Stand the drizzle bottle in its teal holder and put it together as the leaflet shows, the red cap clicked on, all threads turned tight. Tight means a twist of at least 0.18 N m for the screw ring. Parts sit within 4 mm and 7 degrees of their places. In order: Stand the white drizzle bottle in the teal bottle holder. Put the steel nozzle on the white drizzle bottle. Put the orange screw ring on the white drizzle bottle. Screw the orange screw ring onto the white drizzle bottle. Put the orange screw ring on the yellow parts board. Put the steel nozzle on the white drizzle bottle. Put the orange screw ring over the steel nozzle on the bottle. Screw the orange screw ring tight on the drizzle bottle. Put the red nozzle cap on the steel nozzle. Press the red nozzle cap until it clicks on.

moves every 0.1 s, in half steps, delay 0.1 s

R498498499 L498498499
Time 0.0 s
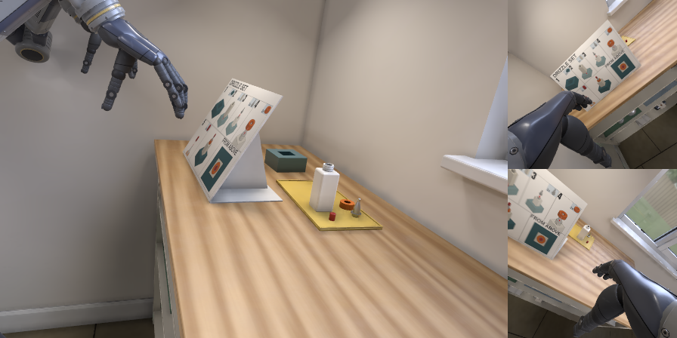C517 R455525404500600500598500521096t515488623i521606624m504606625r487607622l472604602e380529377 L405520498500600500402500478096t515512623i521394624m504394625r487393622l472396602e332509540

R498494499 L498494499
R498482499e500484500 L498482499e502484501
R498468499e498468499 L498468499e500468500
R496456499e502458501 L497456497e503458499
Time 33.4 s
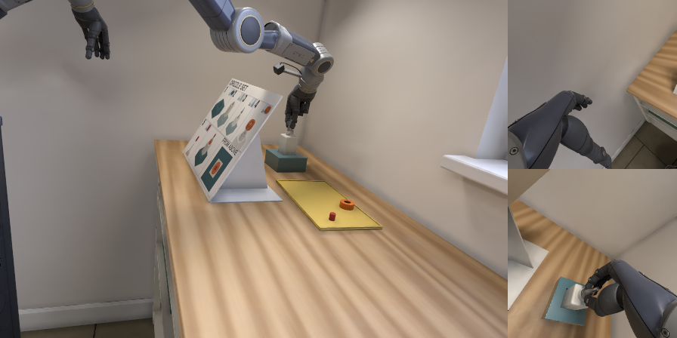C517 R537547535500600500487500599007t515536624i524560626m506556624r490543556l478542551e489487456 L385512530500600500498500400096t515512623i521394624m504394625r487393622l472396602e314497501

R499498498504500499500
R499496496509500498500
R499496496511500499500
R499496496511500499500
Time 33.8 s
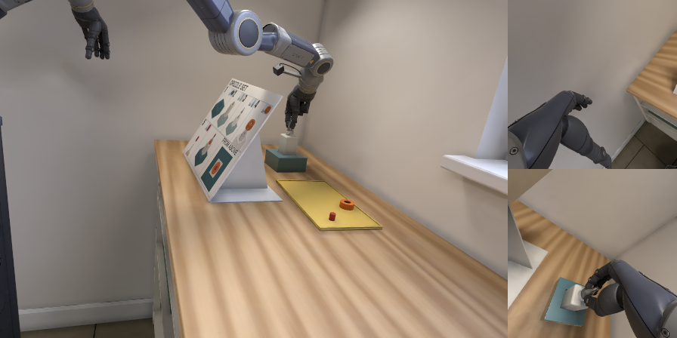C517 R537547535500600503487497599007t515536624i524560626m506556624r490543556l478542551e488489455 L385512530500600500498500400096t515512623i521394624m504394625r487393622l472396602e314497501

R497500497
R496504499
R496506499
R498508499
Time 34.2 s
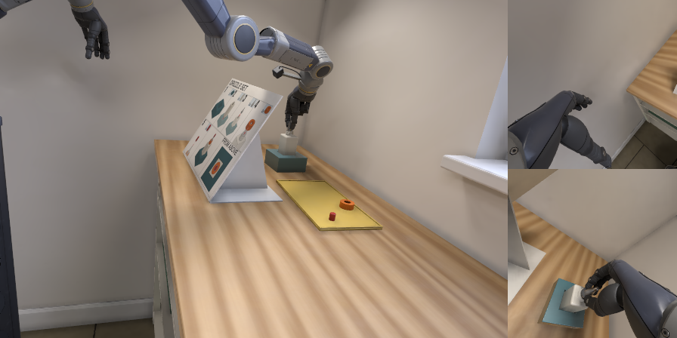C517 R537548535501600508487492599007t515536624i524560626m506556624r490543556l478542551e487491454 L385512530500600500498500400096t515512623i521394624m504394625r487393622l472396602e314497501

R499508498
R499506498
R499504498
hold
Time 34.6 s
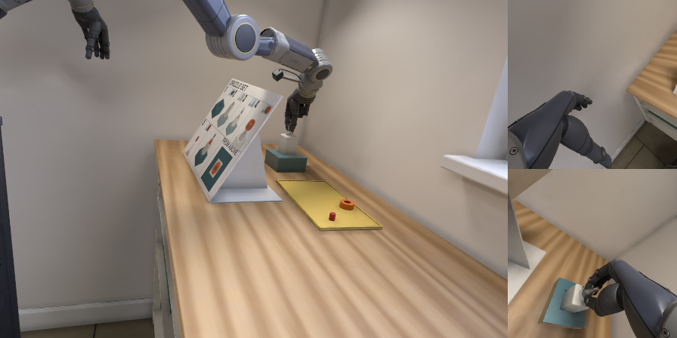C517 R537549535501600508487492599007t515536624i524560626m506556624r490543556l478542551e487490454 L385512530500600500498500400096t515512623i521394624m504394625r487393622l472396602e314497501

R497504497
Rt502510497
Rt501509497i499492497
Rt501504499i500497499m500499500
R497502495t500499500i500501500m500501500
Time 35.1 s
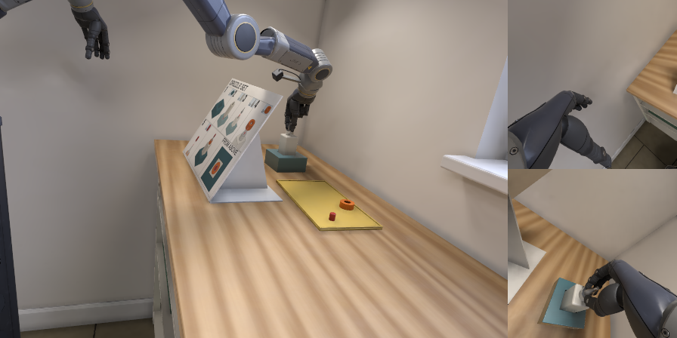C517 R537549535501600508487492599007t515536624i524560626m506556624r490543556l478542551e487490454 L385512530500600500498500400096t515512623i521394624m504394625r487393622l472396602e314497501

R497492495t500498500i499502500m500502500
R497480497t500497500i499503500m500503500
R499460498t500496500i500504500m500504500
R499446496t500498500i500502500r500499502l500499501
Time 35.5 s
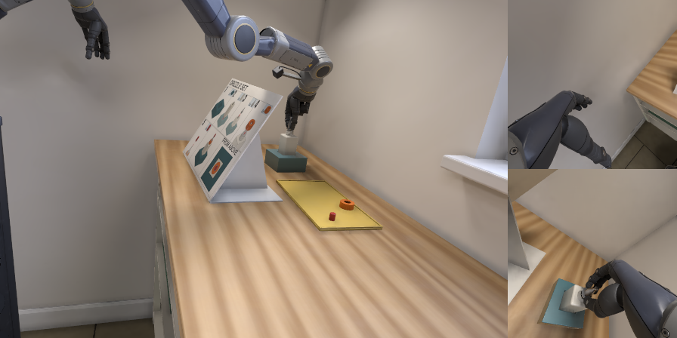C517 R537547535501600508487492599013t515533624i523563626m506559624r490543556l478542551e487491454 L385512530500600500498500400096t515512623i521394624m504394625r487393622l472396602e314497501

R505458481t500490500i500508499m500511500r500496504l501497503
R512484464t500483500i500515499m500519501r500499505l500499504
R520508445t500484500i500514500r500499503l500499503
R528520433r500501504
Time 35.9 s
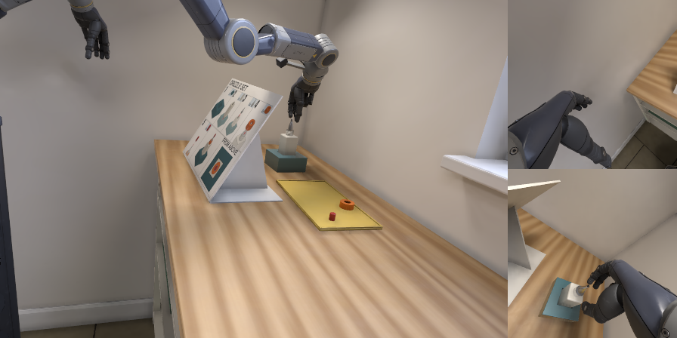C517 R539540530501600508487492599040t515520624i524575625m506575625r490541560l478540554e487493451 L385512530500600500498500400096t515512623i521394624m504394625r487393622l472396602e314497501

R533528420m500503500l500500503
R534546408r500501503
R538546411r500500502l501501503
R540534411l501500502
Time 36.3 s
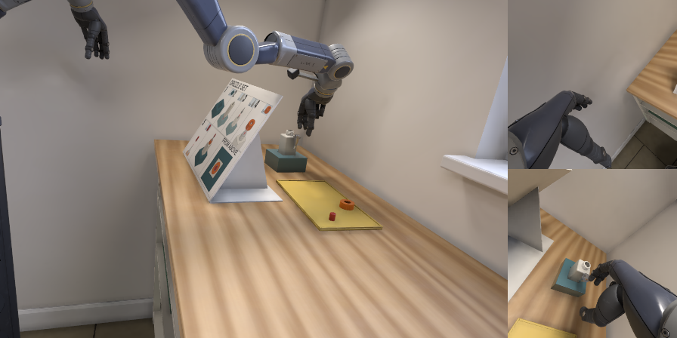C517 R548548510501600508487492599052t515513624i524580626m506580625r490542564l478540558e488497442 L385512530500600500498500400096t515512623i521394624m504394625r487393622l472396602e314497501

R536530410500510500500r500499501
R534532410498520501500r500499501l500499501
R533532414496528501500
R532530415496534501500
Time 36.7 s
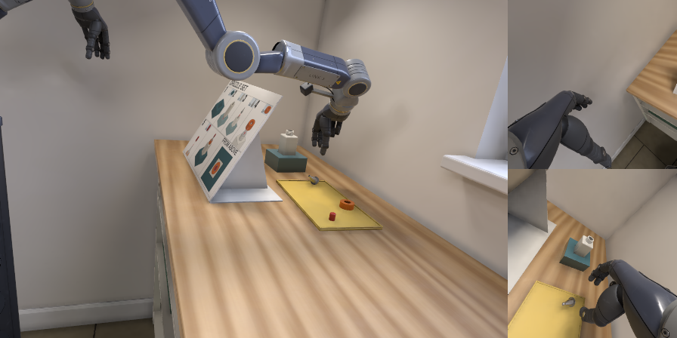C517 R555555492501600507497493600052t515513624i524580626m506580625r490541566l479539559e489499436 L385512530500600500498500400096t515512623i521394624m504394625r487393622l472396602e314497501

R532530417496536501500
R534530418496536501500
R533532420493534502500
R532530424495532503500
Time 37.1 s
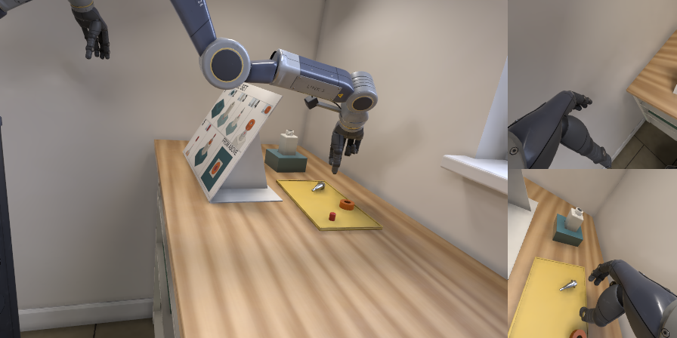C517 R564563472501600503528497596052t515513624i524580626m506580625r490540566l478539560e486504428 L385512530500600500498500400096t515512623i521394624m504394625r487393622l472396602e314497501

R526530432496528501500
R521528443496526499500
R515526458498518499500
R509524475498512499500
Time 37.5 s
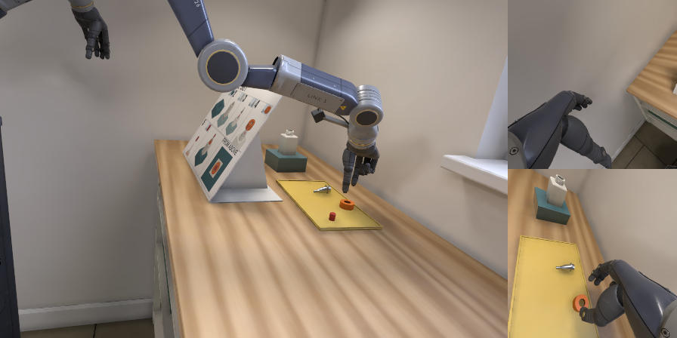C517 R569569460500600501544499590052t515513624i524580626m506580625r490540566l478539560e485504425 L385512530500600500498500400096t515512623i521394624m504394625r487393622l472396602e314497501

R505520489498506499500
R499516496
R498508499
R498504499
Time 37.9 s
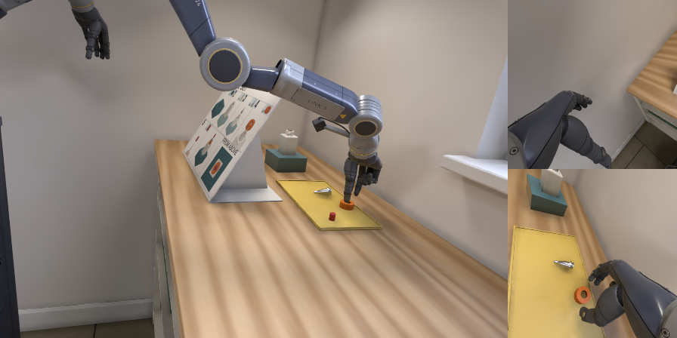C517 R570573458500600500547500588052t515513624i524580626m506580625r490540566l478539560e487504424 L385512530500600500498500400096t515512623i521394624m504394625r487393622l472396602e314497501

R498500499
hold
hold
hold
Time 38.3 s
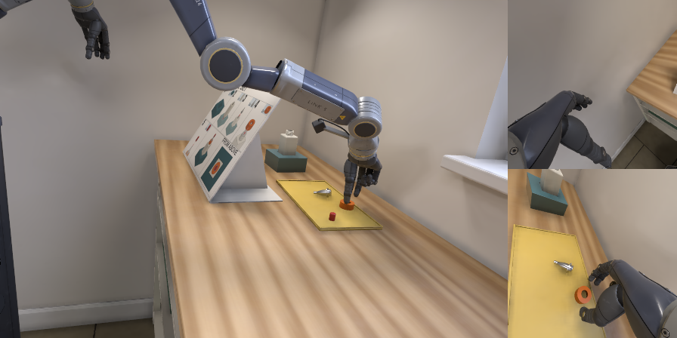C517 R570574458500600500547500588052t515513624i524580626m506580625r490540566l478539560e487503424 L385512530500600500498500400096t515512623i521394624m504394625r487393622l472396602e314497501

hold
R498500501
hold
hold
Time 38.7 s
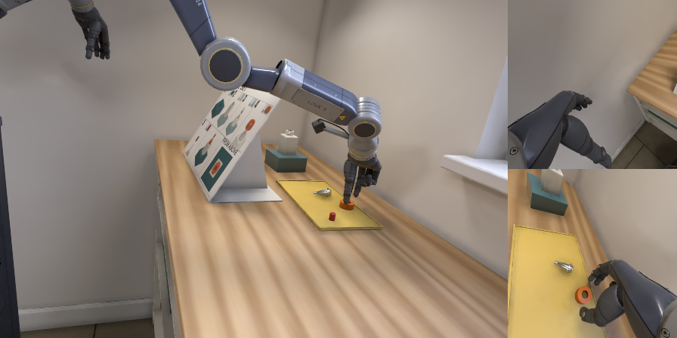C517 R570574458500600500547500588052t515513624i524580626m506580625r490540566l478539560e487503425 L385512530500600500498500400096t515512623i521394624m504394625r487393622l472396602e314497501

hold
R496510501t500502500i500499500
R496524501t500506500i500497500m500497500r500500499l501500499
R498526501t500503500r500500501l501500500
R498520499t500504500i500497500r500499500
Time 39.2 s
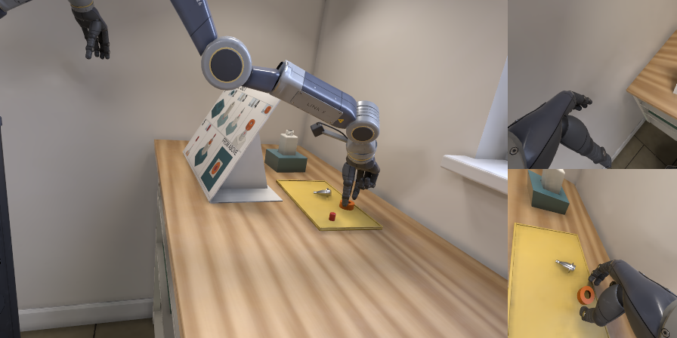C517 R569577458500600500547500588049t515515624i523579626m506579625r490540566l479539559e488503425 L385512530500600500498500400096t515512623i521394624m504394625r487393622l472396602e314497501

R497512497t500499500i500499500r500500501
R495506497
Rm501501501
Rt500504500i500495500m501497501
